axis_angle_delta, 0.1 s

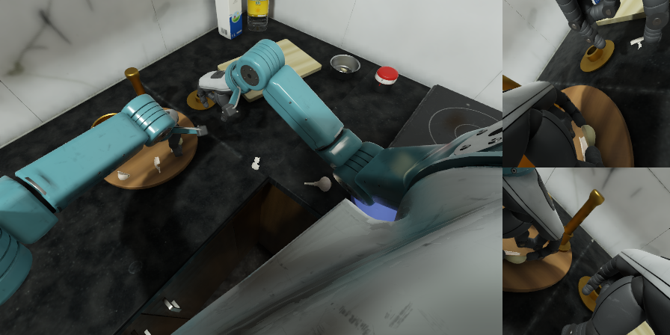R 553 -246 78, 14 3 -99, 96 24 14, 30, tips 15 16 125, 15 78 126, 6 44 74. L 559 -129 23, 0 0 -100, -93 36 0, 18, tips 16 -23 106, 17 -68 108, 6 -44 68. Base. Head -37 57. Camera 123 -42 531, 43 -32 -84, -60 -80 0

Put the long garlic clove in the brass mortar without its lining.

right position: 0.0 0.0 0.0; rotation: 0.12 -0.25 0.96 0.1; gripper: 3.0; thumb: 0.1 0.1 0.0; index: 0.0 0.0 0.0; middle: 0.0 0.0 0.0
left position: 0.5 0.6 1.1; rotation: -0.04 -0.77 0.64 1.2; gripper: 1.6; thumb: 0.0 -0.1 -0.1; index: 0.0 0.2 -0.1; middle: 0.0 0.0 0.1
base: 0.0 0.0 0.0
